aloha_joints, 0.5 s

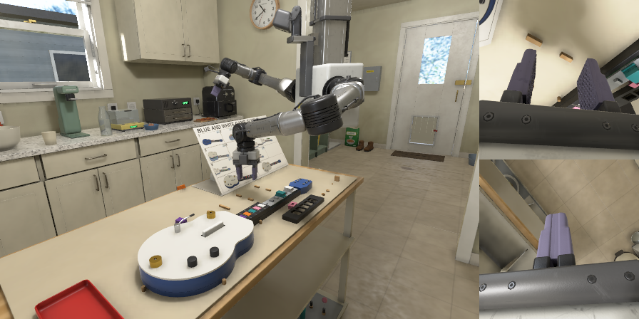R joints 135 72 -116 121 88 -76 -138, 479 -361 398, 52 2 -85, 10 -99 4, 0. L joints 81 47 -101 112 77 -80 126, 460 219 94, -1 5 -100, -86 52 4, 49. Torso joints 399. Base. Camera 721 1159 436, -23 -93 -27, -97 25 -3
[1.420, 0.825, -1.761, 1.962, 1.348, -1.389, 2.203, 0.52, 2.358, 1.252, -2.021, 2.112, 1.531, -1.330, -2.402, 0.00, 0.399, 0.000, 0.000, 0.000]

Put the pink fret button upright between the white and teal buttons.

[1.419, 0.826, -1.762, 1.965, 1.347, -1.388, 2.202, 0.52, 2.358, 1.253, -2.021, 2.114, 1.531, -1.331, -2.402, 0.00, 0.399, 0.007, -0.010, 0.089]
